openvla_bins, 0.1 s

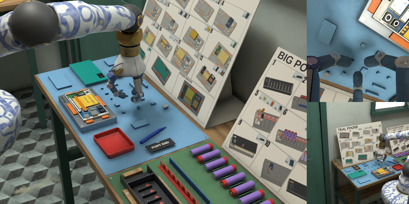R -68 -12 1275, -1 84 54, -49 -48 73, 26, tips 0 -21 132, 18 10 133, -18 11 133. Base. Camera 717, 0 -85 -53

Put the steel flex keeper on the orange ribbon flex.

149 130 129 128 128 128 47 128 128 128 128 128 128 128 128 128 128 128 128
